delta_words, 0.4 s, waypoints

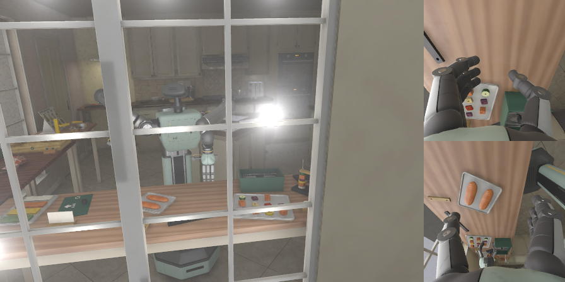R -485 530 1546, 23 97 2, -11 0 99, 126, tips 0 -75 145, 23 74 147, 0 74 147, -23 74 147. L -37 647 1514, 0 100 1, 2 -1 100, 52, tips 0 36 144, 23 -34 146, 0 -34 146, -23 -34 146. Base. Camera 784, -1 28 96, 100 3 0

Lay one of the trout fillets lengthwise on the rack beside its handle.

R right 0 tipaway 0 L right 0 tipaway 0t500500500i500500500m500500500r500500500 B475464371
